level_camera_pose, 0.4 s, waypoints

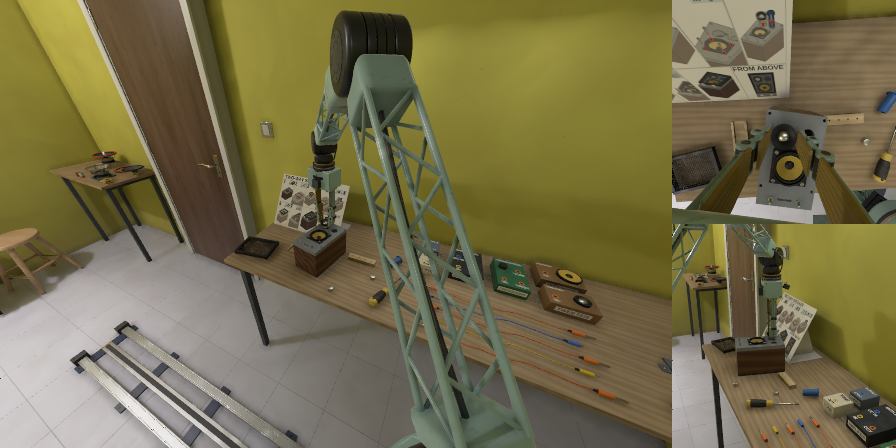R -48 535 887, 0 100 -1, 80 0 -60, 48. Base. Head -24 32. Camera 722, 0 54 84, 100 0 0
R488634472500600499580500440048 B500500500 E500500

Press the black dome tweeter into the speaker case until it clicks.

R488636472500600499580500440038
